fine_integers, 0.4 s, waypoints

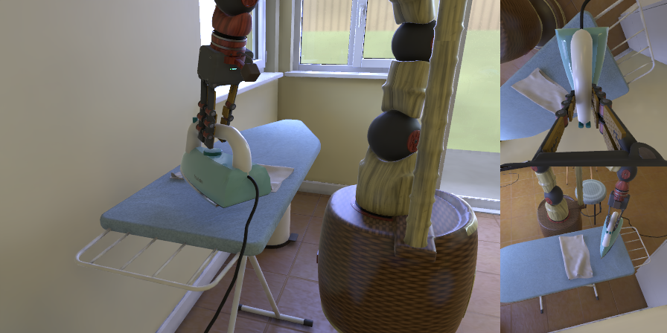R 391 288 1061, 25 -17 -95, 55 84 -1, 28. Camera 75 984 1254, 31 -89 -33, -95 -32 0
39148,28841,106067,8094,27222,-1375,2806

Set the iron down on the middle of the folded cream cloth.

42100,12822,106899,2355,28125,-467,0
